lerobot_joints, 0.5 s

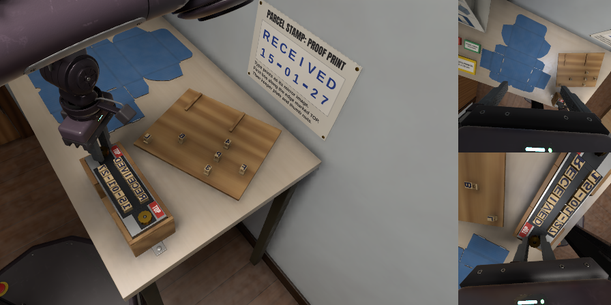R joints 101 19 -125 124 -58 -8 -106, 311 -70 92, 0 0 -100, -90 -43 0, 23. L joints 134 13 -133 72 -77 49 143, 571 153 396, 0 0 -100, 9 -100 0, 110. Torso joints 785. Base. Camera 145 -501 635, 51 34 -79, 64 -76 8
{"right_j1.pos": 101.0, "right_j2.pos": 18.5, "right_j3.pos": -125.0, "right_j4.pos": 123.7, "right_j5.pos": -58.0, "right_j6.pos": -8.0, "right_j7.pos": -105.8, "right_grip.pos": 21, "left_j1.pos": 134.1, "left_j2.pos": 13.2, "left_j3.pos": -132.8, "left_j4.pos": 72.0, "left_j5.pos": -77.4, "left_j6.pos": 49.3, "left_j7.pos": 142.6, "left_grip.pos": 100, "t1.pos": 785.1, "forward.pos": 0.0, "left.pos": 0.0, "turn_left.pos": 0.0}

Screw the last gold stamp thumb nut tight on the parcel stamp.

{"right_j1.pos": 94.3, "right_j2.pos": 22.4, "right_j3.pos": -118.5, "right_j4.pos": 122.7, "right_j5.pos": -65.0, "right_j6.pos": -10.7, "right_j7.pos": -45.9, "right_grip.pos": 0, "left_j1.pos": 134.0, "left_j2.pos": 13.2, "left_j3.pos": -132.8, "left_j4.pos": 71.9, "left_j5.pos": -77.4, "left_j6.pos": 49.3, "left_j7.pos": 142.6, "left_grip.pos": 100, "t1.pos": 785.1, "forward.pos": 0.1, "left.pos": 0.0, "turn_left.pos": 0.0}
